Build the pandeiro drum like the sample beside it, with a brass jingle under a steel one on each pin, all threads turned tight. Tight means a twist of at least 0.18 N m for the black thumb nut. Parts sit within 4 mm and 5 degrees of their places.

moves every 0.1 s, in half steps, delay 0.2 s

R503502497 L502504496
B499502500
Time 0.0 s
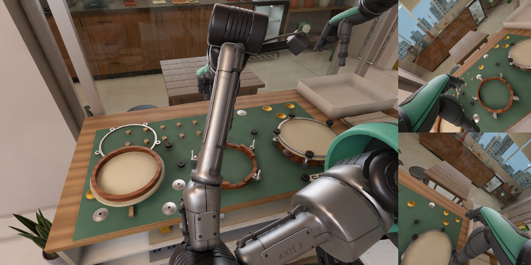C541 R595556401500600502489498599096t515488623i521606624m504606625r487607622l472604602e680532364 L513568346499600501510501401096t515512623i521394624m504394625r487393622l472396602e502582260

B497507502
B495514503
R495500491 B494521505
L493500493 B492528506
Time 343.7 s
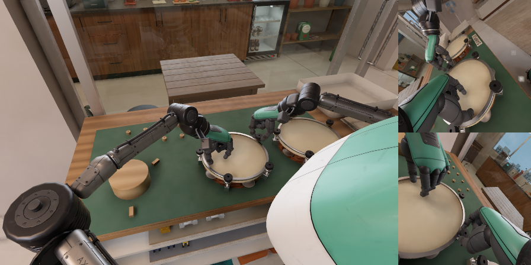C541 R552623387498600501427498568006t515533624i517563625m506545563r490543556l478542551e646587326 L513625362500600502409501458023t515480624i515428625m506457574r490460566l479461560e440582284

Rt507519493i501481493 Lt500499501
R501502501t503508498i500492498 Lt500498501
R501490501t499500500i501500500
R503480503499496499500t500499500i501501500 Li501506499
R503480503497468497500t500498500i500501500
R503492503496440496500t500498500i500502500
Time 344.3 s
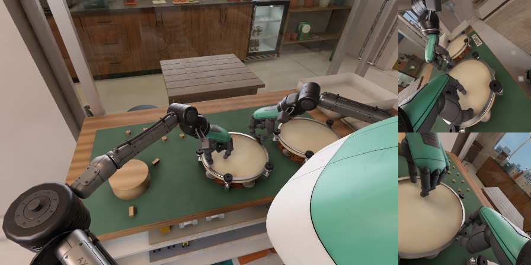C541 R552622387498600501427498568008t515532624i518564626m506545563r490543556l478542551e645586326 L513625362500600501409501458023t515479625i515427626m506457574r490460566l479461560e440582284

R501502501496448498500t500492500i499506500m500499504r500498502l500499501
Ri498505500m500499506r500499504l500499503 Lt500499500i500502500
Rm500500506l500499503
R497504500m500500506r500499506l501499506 Li500501500
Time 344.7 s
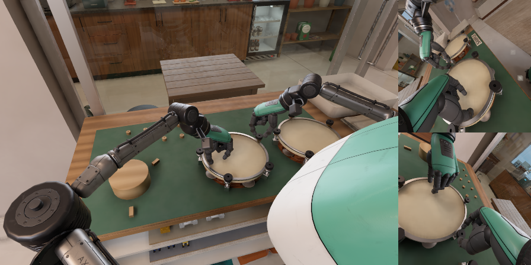C541 R553619387500600499411501545012t514529624i518567626m506545563r490542556l478542551e643588328 L513625362499600501409500458020t515479625i516430625m506457574r490460566l479461560e440582284

Rm500499505l501499505
R497512503501500499500t500505501i499495500m500499505r500499505l501499505 Li499500500
R500526506501498499500t500504501 Li499499501
R500530506503496500500t501504500i500494500r500500502
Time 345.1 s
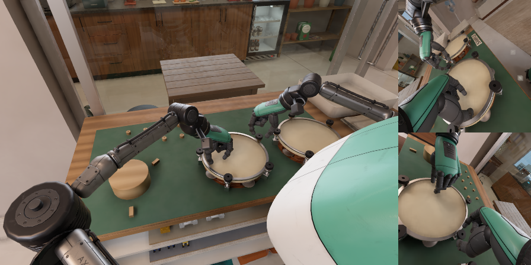C541 R552619387500600499410501544018t514524624i516570626m506544572r490540564l479540558e643588328 L513625362499600501409500458020t515479624i516430625m506457574r490460566l479461560e440582284

R498522504t501505500i501494500 L497536497t501499500i500498501
Rt500505500i500499500
Rt500504499i500495499
Rt500509497i501491497m500500497r500500498l500500498 Li499497500
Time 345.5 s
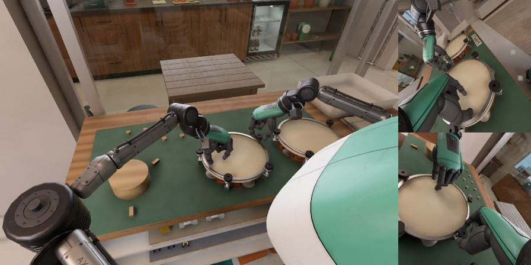C541 R552623388500600501409500542011t515528625i515565626m507543574r490540566l479539560e643589328 L513625362500600501409500458020t514479624i515430625m506457574r490460566l479461560e440582284

Rt501513496i502486496r500500497 Li499496501
Rm500500497l501500497
Rt501513496i502486496m500500497r500500497
Ri502487496m500500497r500500497l501501497 Lt502499501i500495501
R501506501m500500497
R503506503m500500497r500500497l500500498 Li499494501
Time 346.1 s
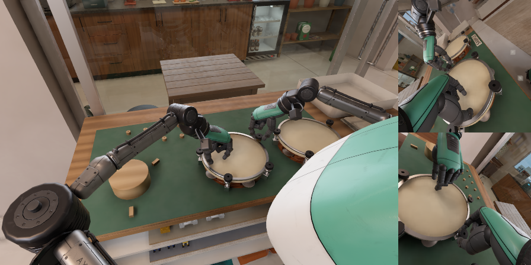C541 R552623388500600501409500542009t515530624i515563625m507544569r490540561l479540556e643589328 L513625362500600502409501459020t515478624i515430625m506457574r490460566l479461560e439582284

Rm500500497l500500498e475500514
Rm500500497r500501497l500500498
Lt502501501i499494501
Rm500500497r500501498l500501498
R501506501499502499500t500515496i502484495m500501498
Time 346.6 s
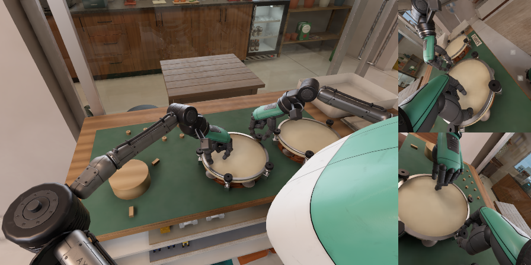C541 R552623388500600501409500542009t516530624i515563626m507544565r490541558l479540553e644588327 L513625362500600501409500459020t515477624i515429625m506457574r490460566l479461560e440582284

R501506501497516500500t501522492i504477491r499501499 Li499493501
R501506501497530500500t501523492i504476491l500501499
R501506504499540501500t502524492r499501499 Lt502502501
R501506504500538500500t503523492i503476490m500500499r500501499
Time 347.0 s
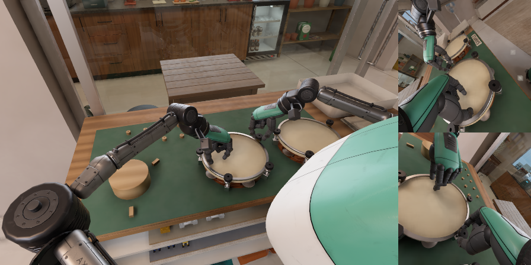C541 R552623388500600500412500548008t515531624i516563625m507545563r490542557l478541552e644588327 L513625362500600501409500459020t515477624i515429625m506457574r490460566l479461560e440582284

R503506503500526500500 Lt502503500i498492500
R504506504
Rt508524492i503477491r500501500
Lt503504501
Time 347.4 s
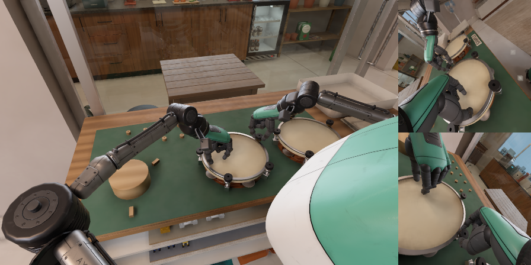C541 R552623387499600500424500565008t511531624i517562625m507545563r490542556l478542551e645587327 L512625362500600501409500459020t515477624i515429625m506457574r490460566l479461560e440582284

hold
R503506503499510499500
R500506503500526497500 Li499491502
R500506503500538497500t508523492i500476490
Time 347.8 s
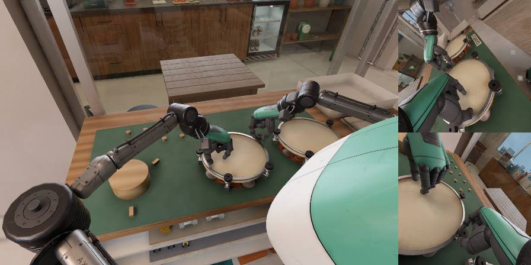C541 R552623388500600500426500567007t513531624i520562626m507545563r490543556l478542551e645587327 L513625362500600501409500459020t515478624i515429625m506457574r490460566l479461560e440582284

R501506501500542497500
R503506503500534500500
R504506504500520500500t511523492i501477491e475498514 Lt503504501
Lt503505502i498491501
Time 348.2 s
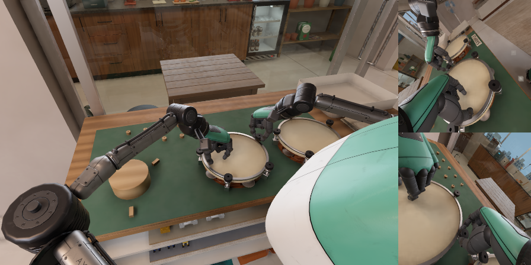C541 R551623387500600500444500583007t511531624i518562625m507545563r490543556l478542551e643586327 L512625362501600502409501459020t515477624i515428625m506457574r490460566l479461560e439582284

Rt512524491i502478491
R508506506
R508506506499502499500t508518494i503483494 Lt503506501
Rt502506499i501494499 Lt503507501
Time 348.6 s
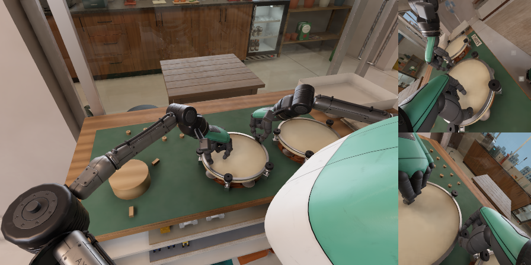C541 R551623387500600500446500584007t514531624i515562625m507545562r490543556l478542551e643585327 L512625362500600501409501459020t515477625i515427626m506457574r490460566l479461560e439582284

R507504505t499499500i500501500
R507504505t499499500i499501500
Rt499498500i499501500 L500534497t503509501i499489501
Rt499498499i499501499 L500516497t503510501
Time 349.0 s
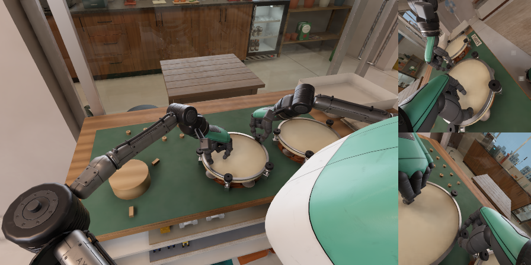C541 R552623388500600500446500584011t513529624i516565626m507545562r490543556l478542551e643584327 L513625362500600501409501459020t515477624i515428626m506457574r490460566l479461560e440582284

R501502501 L500496497t502503500i500497500
R500488500500498500500t501495500i500504499m500499504r500499502l500499501 L500478497497498500500t500499500
R497470497500494500500m500498507r500500504l500499503 L501460499499494501500t499493499i501509499
R492464494500482500500t502496501m500498507r500499505l500499503 L499456499500482500500t499485497i502517497m500500498r500500498l500500498
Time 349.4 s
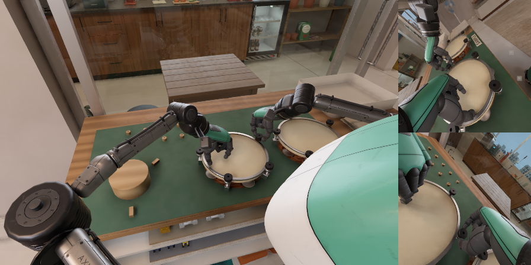C541 R552622389501600500447501585014t513526624i515567625m507544563r490543556l478542551e644584327 L513623362500600500409500458026t517482625i515425626m506457574r490460566l479461560e440582284

R483474493500472500500t501499500m499500506r500499503l501498506 L494462500500470500500t499497500i500502500m500500501r499500500l501500500e512480511
R480490496500464500500t501500500m499501505r500497504 L484478506500464500500i499497500m500500501r500500501l500500501
R479498497499460501500m500500502r500498504l500500503 L477486513499460501500t499505501l500500501
R480500496499460501500m500500502l500500502 L471496515499460501500
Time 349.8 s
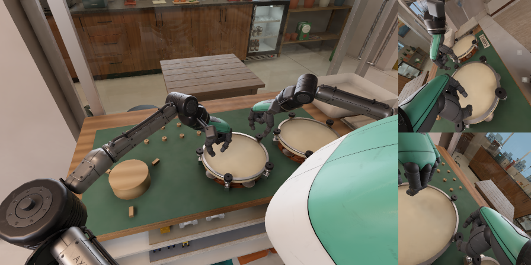C541 R550617388501600500436501577018t515523624i515570625m506543571r490542561l478540556e642583328 L512616362500600500416500446013t516473624i516434625m506457574r490460565l479461559e439578283

R480502496499460501500r500500502 L469498517500460503500
R476502494499460501500m500501502r500500502 L468502515501460501500
R473502494500460500500l501500501e445512525 L468504515500458500500
R472502496500460500500e442510525 L468508515500458500500
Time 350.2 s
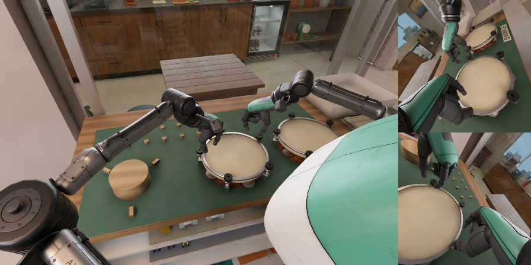C541 R545616388501600499415501553018t515523624i515570625m506543573r490540565l478539559e638585330 L505614367499600499437499423019t515476624i515430625m506457574r490460566l479461560e438575279

R475502496500460500500 L474510513499460501500
R478506496499460501500 L481516509499468501500e516498524
R479504497499462501500 L488516505501470501500
R480506496499462501500 L494514500500450503500
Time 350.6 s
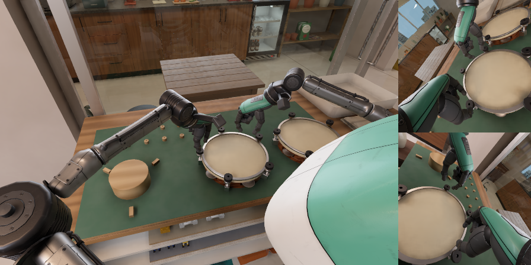C541 R540616388501600499404501527019t515523624i515570625m506544574r490540566l479539560e632586333 L499616370500600498460498408019t515476624i515430625m506457574r490460566l479461560e437573278

R481508493500460500500 L499508496500426503500
R483516493500460500500 L502502496500412503500
R488522495500460500500 L502502496501408501500e553472557
R493526495499464501500 L502502496501406501500
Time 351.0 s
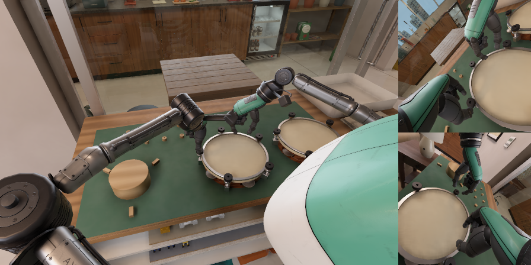C541 R536618388501600499400501500019t515523624i515570625m506544574r490540566l479539560e624588336 L498617370499600498503498400019t515476624i515430625m506457574r490460566l479461560e440569280

R498524494499468501500t500498500i500502500 L502502496500406503500
R502526493500480500500 L502502496500406503500e582484574
R503528495500490500500 L502502496500412503500
R503526495 L503500495500442503500
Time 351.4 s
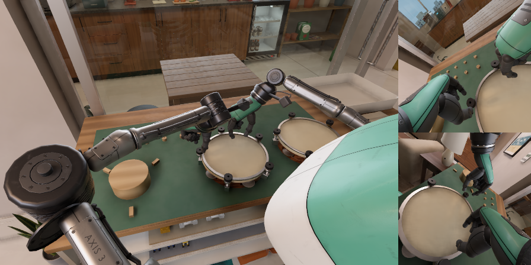C541 R535623388501600499402501478020t515522624i515572625m506544574r490540566l479539560e618591337 L498617370500600499563499422019t515476624i515430625m506457574r490460566l479461560e451562289

R502522496 L503502495499474501500
R502518496501500499500
Rt500501500
Rt501506499i501497500m500500499r500500499l500500499
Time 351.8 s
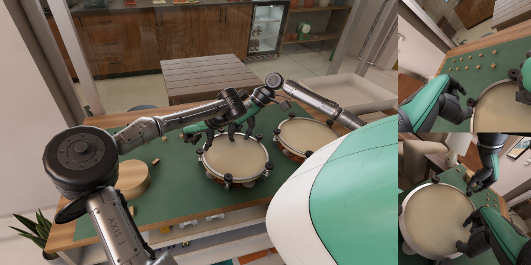C541 R535625388500600499403500477021t515521624i515572625m506544574r490540566l479539560e618592337 L498617370499600499581500442019t515476624i515430625m506457574r490460566l479461560e457561293

Rt501511498i501493499m500500497r500500497l500500497
Rt501514498i501490499
Rm500500497r500500497
Rt499491502i499503502m500500502r500500502l500500502
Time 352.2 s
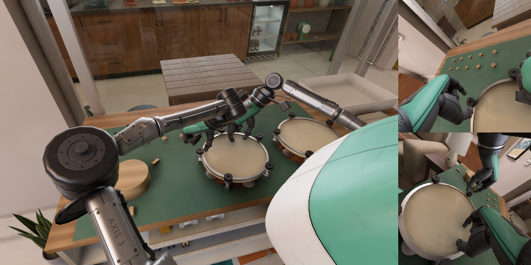C541 R534625388500600499403500476011t516530623i515569624m506544572r490540564l479539557e618592337 L498617370499600498581500442019t515476624i515430625m506457574r490460566l479461560e457561294

Rt499488502i499505501r500500502l500500502 L503500497
Ri499506501m500500502 L503500497
Rt500494501i500505501m500500501r500501501l500500501
Rt500494501i500505501
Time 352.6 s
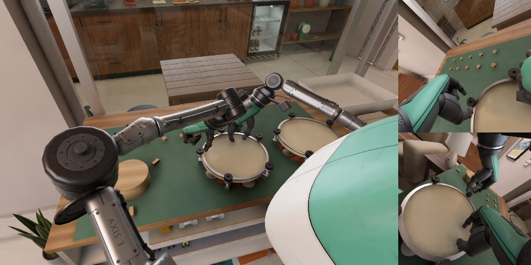C541 R535625387500600499403499476017t515525624i515571625m507544573r490540565l479539559e618592337 L498617370499600498581500442019t515476624i515430625m506457574r490460566l479461560e457561294

hold
Rt500494501
R503520497i500505501
R503526497
R503530497t500494500i500506501
R504532496i499506501
hold
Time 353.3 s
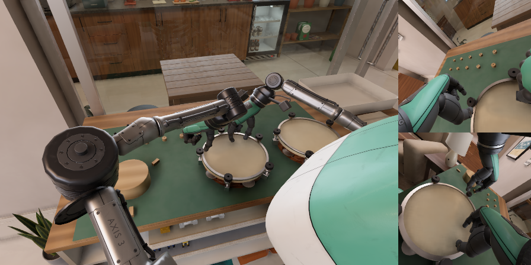C541 R534625388500600500403500476019t515523624i515571625m507543574r490540566l478539559e618592337 L498617370499600498581500442019t515476624i515430625m506457574r490460566l479461560e457561294

Ri499507502
R504532499
Rt500495501i500508501 L500502500
Rt500496501i500509501
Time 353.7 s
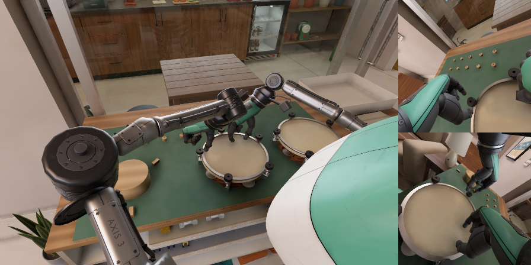C541 R534625387499600500403499476021t515521624i515570625m507543574r490540566l478539559e618593337 L498617369499600499581500442019t515476624i515430625m506457574r490460566l479461560e457561294

L500506500500502500500t500497500i500502500
R503536497 L499526501501506499500t500495500i500504500
Ri499509501 L500542503501512499500t500495500
L498536504t500495500i500504500
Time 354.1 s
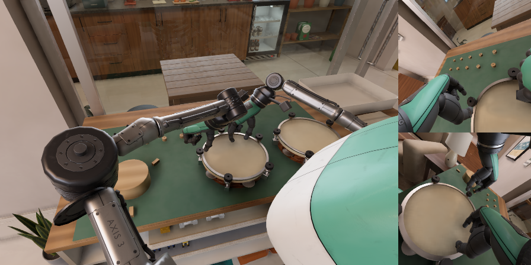C541 R535625388499600500403499477021t515521624i515571625m507544574r490540566l478539559e618593337 L498618369499600499580500440016t515474624i515431625m506457574r490460566l479461560e456562293

L500518503t500496500i500504500
Rt499496502i499510502 Lt500501500i500504500
Lt500499500i500501500
Lt500494498i501505498m500500499r500500499l500500499
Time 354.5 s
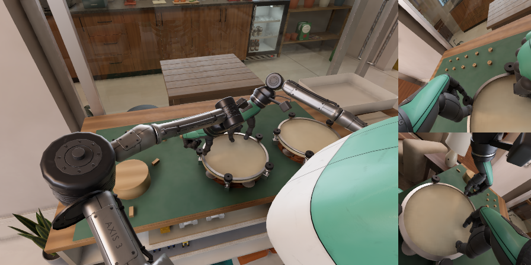C541 R535625387500600500403500477021t515521624i515571625m507544574r490540566l478539559e618593337 L498622370499600500578500437011t515472625i515434626m506457574r490460566l479461560e455564293

Ri500510501 Lt501489497i502510497m500500497r500500497l501500497
Ri500511501 Lt500491498i501508498
Rt500495500 Lm500500497r500500497
R503536497 Lm500500497r500500497l501500497
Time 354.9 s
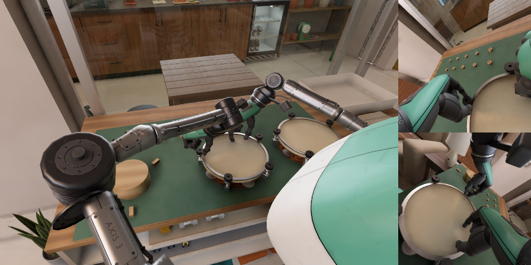C541 R535625388500600500403500477020t515522625i515571626m507544574r490540566l478539559e618592337 L498622370499600500578500437010t515470624i515435625m506457572r490460564l479461557e455564293

L498506504m500500497
Ri499512500 L497506505i501508498m500500497r500500497
Lt501490497m500500497r500500497l500500498
Lt501488497i501509498m500500497l500500498
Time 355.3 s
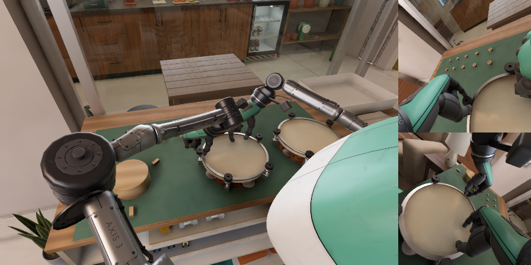C541 R535625388500600500403500477021t515522625i515571626m507544574r490540566l478539559e618593337 L498622370499600500578500437010t515471624i515436625m507457569r491460561l480461555e455564294

Rt500495500 Lt502487496i502510497m500500497r499499497
Lt502486496m500500497l500499499
Rt500495500 L500506503500510497500t502481494i502514495m500499498
L500506503500534497500t503476492i503519493r500499499l500499499
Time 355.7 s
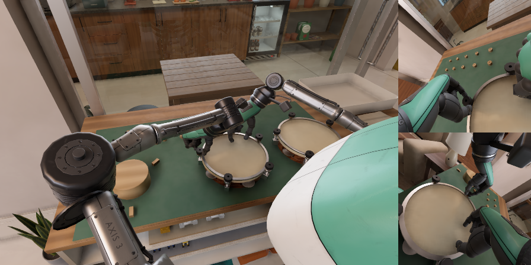C541 R535625387500600500403500477022t515521624i515574625m507544574r490540566l478539559e618593337 L498622370500600500578500437010t515471624i515436625m507456565r490460558l479461553e455564294

Rt500495501i499509502 L499506501500556497500i503520493m500499499l500499499e473518484
R501536499i499508502 L499504501500568500500t504475491i504521492r500499499
L500504503500570500500r500499499l500499499
L500506503501570499500
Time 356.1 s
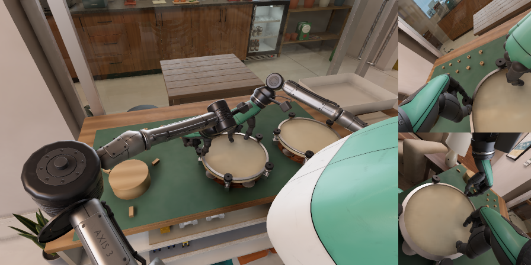C541 R535625387499600500403499476022t515521624i515573625m507544574r490540566l478539559e618593337 L498622370500600500554500416010t515470624i515437625m507455563r490459557l478459551e448565288

Ri500509501 L500506503500568497500e473530484
Rt501496501 L500506503499568499500
L501506504499568499500
Rt501497501 L501506504501570499500
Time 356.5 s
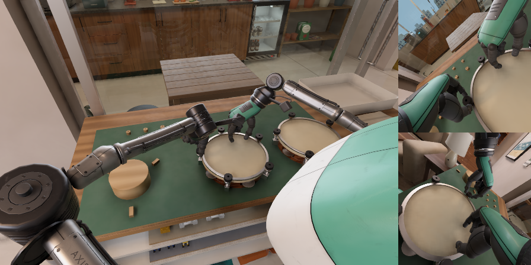C541 R534625387499600500403499477022t515520624i515572626m507544574r490540566l478539559e618593337 L498622370500600500515500401010t516470624i516436625m507455563r490458556l478458551e442569282

L501506504501562499500t500476491r499499499e498528510
L503506503500546497500
L503504503499532499500
L503506503499526499500
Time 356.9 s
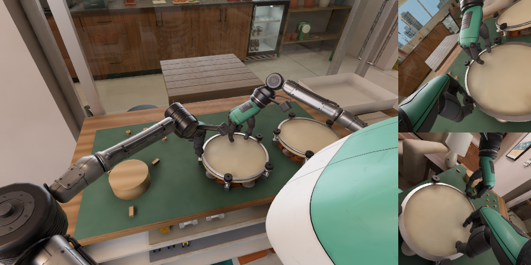C541 R534625387499600500403499477022t515521624i515572626m507544574r490540566l478539559e618593337 L498623370500600501468501405010t520471624i516436625m507455563r490457556l478458551e437574277

L500506503500524500500t497476491
Rt500497501 L500506503500522500500
Ri499508501 L500506503500522500500t495476492i503520493
L501506504497522500500
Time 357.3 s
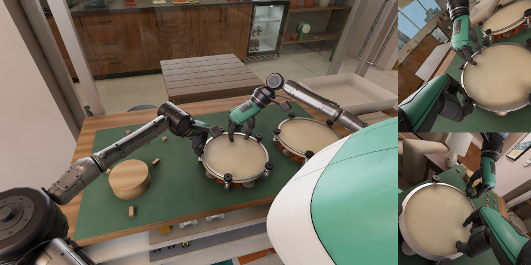C541 R535625387499600500403499477022t515521625i515573626m507544574r490540566l478539559e618593337 L498623370501600501453501412009t521470624i516437625m507455563r489457556l478458551e436576277

L501506504497524500500
L501506504497524500500e519510534
L500506503499524499500t493476491
Rt501497500 L501506501500496500500
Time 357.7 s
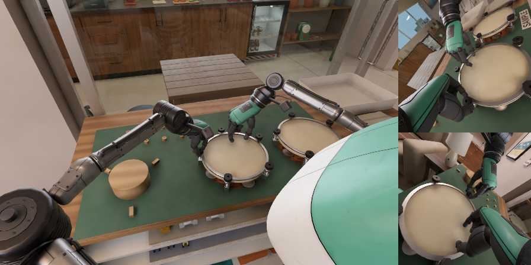C541 R535625387500600500403500477022t515521625i515573626m507544574r490540566l478539559e618593337 L498622370501600500441501419009t521471625i517438625m507455563r489457556l478458551e436577277

hold
L501506501
Ri500508500
hold
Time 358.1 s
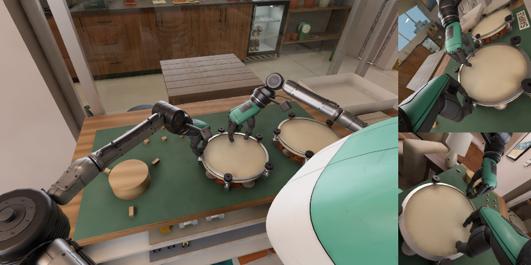C541 R535625387499600500403499476022t515521624i515573626m507544574r490540566l478539559e618593337 L498622370501600501441501419009t519471624i517438625m507455563r489457556l478458551e436577277

L500506503497504500500
L501506501496516501500
Ri499506502 L501506501496530501500
L501506501497538500500
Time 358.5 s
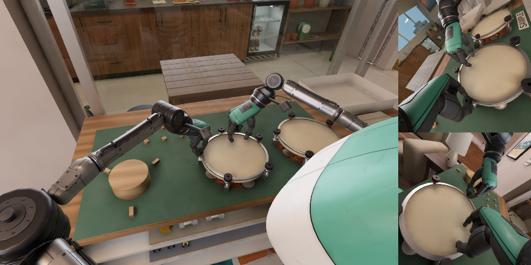C541 R535625387500600500403500477022t515521624i515573625m507544574r490540566l478539559e618593337 L498622370501600500438501422009t519470624i517437625m507455563r489457556l478458551e436577278

L501506501497538500500
L501506501499526501500
Lt493476491i502521492
Rt501499501
